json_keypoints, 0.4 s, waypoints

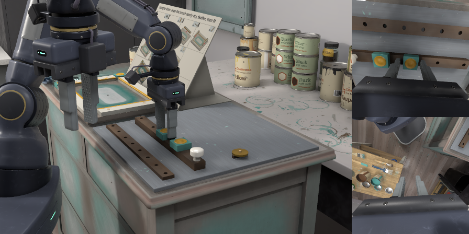R 353 -184 237, -1 0 -100, 50 86 0, 26. L 404 256 48, 0 0 -100, -58 81 0, 51. Base. Camera 587 -814 480, -14 93 -35, 99 14 -1
{"right": {"points": [353.5, -183.8, 357.2, 341.3, -204.1, 237.3, 364.6, -164.2, 237.1]}, "left": {"points": [403.0, 256.4, 168.5, 383.1, 284.8, 48.3, 424.2, 227.4, 48.6]}, "base": [0.0, 0.0, 0.000]}

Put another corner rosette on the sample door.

{"right": {"points": [353.7, -183.8, 357.2, 341.3, -204.0, 237.4, 364.6, -164.1, 237.1]}, "left": {"points": [402.9, 256.8, 169.2, 397.6, 264.9, 49.1, 409.5, 248.3, 49.2]}, "base": [0.0, -0.1, 0.000]}
